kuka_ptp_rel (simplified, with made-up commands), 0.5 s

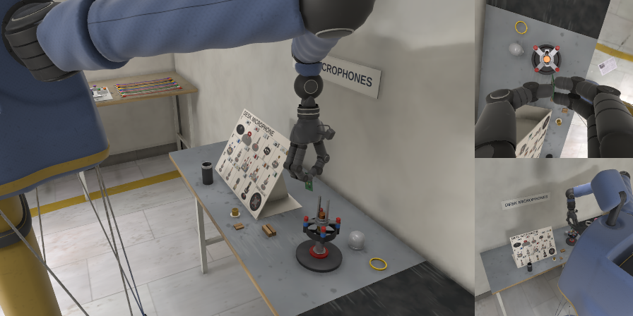R joints 109 57 -125 116 -80 0 -35, 624 -449 259, -8 -16 -98, -100 -1 9, 0, tips 0 -12 158, 15 9 159, -15 8 159. Torso joints 871. Base. Camera -54 -1106 797, 50 74 -45, 82 -57 -3

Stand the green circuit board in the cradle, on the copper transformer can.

PTP_REL {A1 4.01, A2 0.29, A3 -5.27, A4 -2.20, A5 0.65, A6 -0.95, A7 -6.01}
